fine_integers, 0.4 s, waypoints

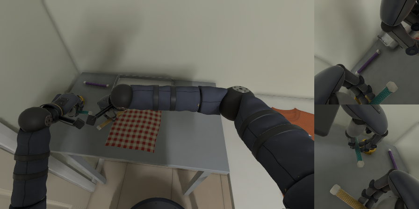R 476 170 57, -1 1 -100, 70 72 1, 8, tips 15 34 124, 23 58 125, 6 57 126, -10 42 57, -22 41 52. L 511 312 63, 27 15 -95, -95 19 -24, 7, tips 15 -34 124, 23 -57 126, 6 -56 126, -10 -41 56, -22 -41 51. Base. Camera 125 -3 583, 61 -2 -79, -4 -100 0
47557,17030,5722,-11804,-28977,-165,849,1498,3440,12442,2310,5830,12543,583,5748,12563,-1025,4158,5678,-2176,4136,5163,51113,31236,6286,-18165,21703,-783,715,1510,-3438,12427,2325,-5738,12555,601,-5566,12561,-981,-4124,5646,-2175,-4141,5096,0,0,0

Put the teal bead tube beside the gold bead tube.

48644,14649,5735,-15974,-26929,-128,0,1598,4837,11997,2308,5277,12371,552,5044,12253,-953,4105,5743,-2168,4219,5077,51064,31266,6323,-18149,21696,-798,0,1629,-4717,12002,2298,-5158,12302,575,-5018,12236,-981,-4318,5553,-2140,-4143,5085,0,0,7
